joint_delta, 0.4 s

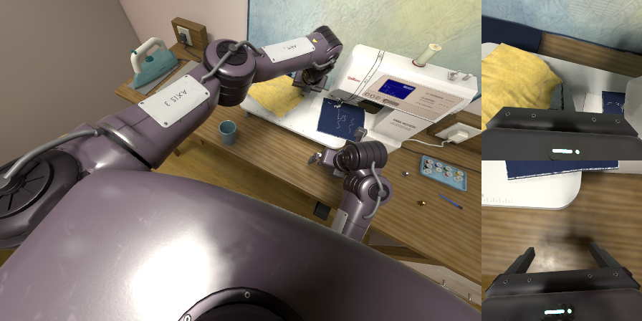R joints -6 -6 0 125 -28 -102 25, 445 -178 805, 31 0 -95, 0 -100 0, 110. L joints 88 -10 -105 29 -56 -11 131, 748 -13 848, 55 1 -84, 2 -100 0, 2. Torso joints 646. Camera 113 22 1335, 40 17 -90, 38 -93 0

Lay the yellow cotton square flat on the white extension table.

R501499501499500500498500 L489494497486508501493532
